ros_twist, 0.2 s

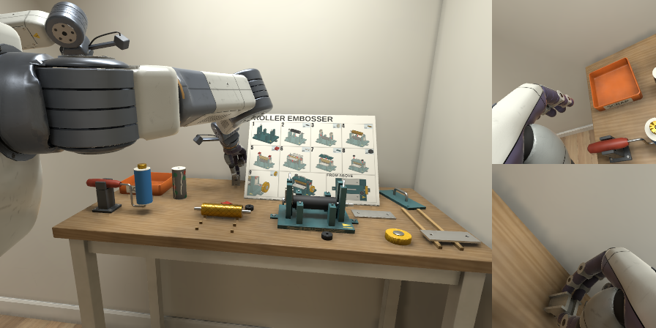R 732 -477 36, -4 -21 -98, 98 -20 0, 19, tips 15 27 125, 24 61 126, 6 61 126, -10 40 66, -22 39 60. L 512 -97 276, 0 0 -100, -100 0 0, 96, tips 15 12 123, 21 -106 124, 4 -106 125, -13 -107 122, -28 -104 102. Base. Camera -299 -344 335, 96 -16 -24, -16 -99 1

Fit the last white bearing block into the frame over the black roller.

right_twist: {linear: {x: 0.000, y: 0.000, z: 0.000}, angular: {x: 0.00, y: 0.00, z: 0.00}}
right_gripper: {position: 0.002}
right_thumb: {thumb_x: 0.006, thumb_y: 0.078, thumb_z: -0.023}
right_index: {index_x: -0.006, index_y: -0.034, index_z: -0.013}
right_middle: {middle_x: 0.000, middle_y: -0.018, middle_z: -0.013}
right_ring: {ring_x: 0.000, ring_y: 0.000, ring_z: -0.013}
right_little: {little_x: 0.001, little_y: -0.001, little_z: -0.013}
left_twist: {linear: {x: 0.000, y: 0.000, z: 0.000}, angular: {x: 0.00, y: 0.00, z: 0.00}}
left_gripper: {position: 0.096}
left_thumb: {thumb_x: 0.000, thumb_y: 0.000, thumb_z: 0.000}
left_index: {index_x: 0.000, index_y: 0.000, index_z: 0.000}
left_middle: {middle_x: 0.000, middle_y: 0.000, middle_z: 0.000}
left_ring: {ring_x: 0.000, ring_y: 0.000, ring_z: 0.000}
left_little: {little_x: 0.000, little_y: 0.000, little_z: 0.000}
cmd_vel: {linear: {x: 0.000, y: 0.000}, angular: {z: 0.00}}
